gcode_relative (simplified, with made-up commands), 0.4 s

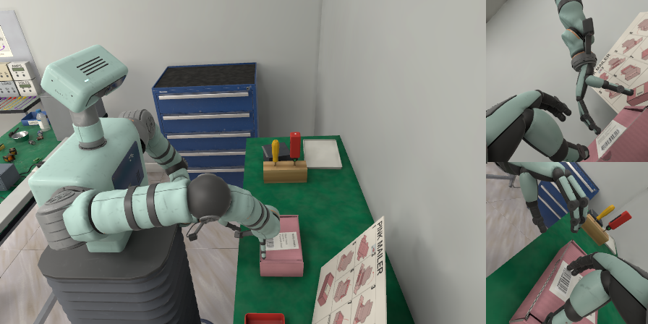R 448 25 930, 0 -5 -100, 8 100 -5, 81, tips 13 -10 103, 18 89 104, 4 90 105. L 375 87 961, 82 -3 -58, -58 5 -82, 50, tips 12 -8 105, 18 -71 106, 3 -71 105. Base. Camera 470 -741 1745, -8 83 -55, 100 6 -6

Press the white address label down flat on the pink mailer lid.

T1 G91 G1 X-43.8 Y-44.8 Z43.5 A12.2 B-2.1 C-13.4 S80.6
T2 G91 G1 X-22.2 Y58.7 Z15.5 A-1.2 B-0.2 C2.8 S80.6
T2 M100 (thumb) 0.9 12.0 -1.8
T2 M100 (index) 0.1 -12.0 -1.5
T2 M100 (middle) -0.1 -12.3 0.2
